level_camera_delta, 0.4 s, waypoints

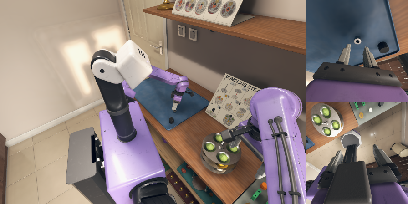R 233 465 249, 0 100 0, 32 0 -95, 94. L 74 796 850, -24 97 5, -23 0 -97, 40. Base. Camera 863, -7 66 75, 99 10 0

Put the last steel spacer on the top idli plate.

R500500500 L499546501500500499500 B500500500
